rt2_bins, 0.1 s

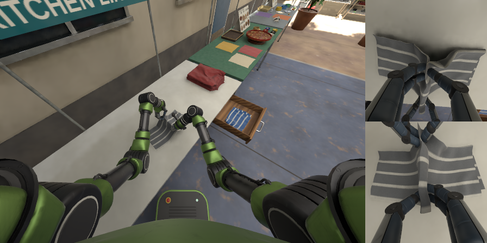R 576 60 868, 33 39 -86, 76 -65 0, 0, tips 0 -10 146, 12 6 147, -12 7 148. L 650 152 884, -8 -3 -100, 76 -64 -4, 0, tips 0 10 145, 12 -7 146, -12 -7 146. Base. Head 0 55. Camera 107 1 1612, 57 0 -82, 0 -100 0

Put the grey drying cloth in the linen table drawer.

0 128 127 129 126 129 128 255 128 128 128 128 128 128 128 128 128 128 129 129 127 129 128 255 128 128 128 128 128 128 128 128 128 128 128 128 128 128
